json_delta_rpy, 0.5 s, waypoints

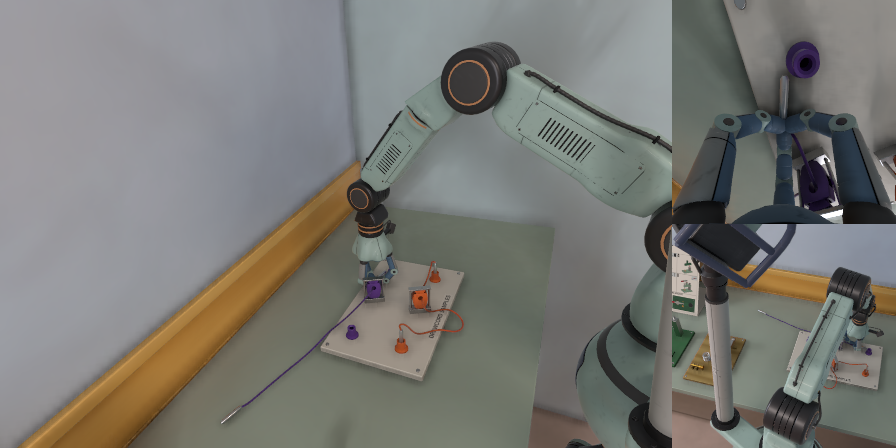R 533 119 814, 1 0 -100, -97 25 -1, 0, tips 0 -6 133, 7 5 133, -6 4 133. Base. Camera -137 689 1460, 72 -51 -47, -62 -78 -10

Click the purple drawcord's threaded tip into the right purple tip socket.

{"arm": {"position": {"x": -0.9, "y": -1.5, "z": 29.0}, "rotation": {"roll": 1.0, "pitch": -0.7, "yaw": -3.2}, "grip": 0.05, "thumb": {"thumb_x": 0.0, "thumb_y": 13.8, "thumb_z": -10.8}, "index": {"index_x": -18.4, "index_y": -11.7, "index_z": -16.6}, "middle": {"middle_x": 17.4, "middle_y": -10.7, "middle_z": -16.6}}, "base": {"forward": 0.0, "left": 0.1, "turn_left": 0.0}}
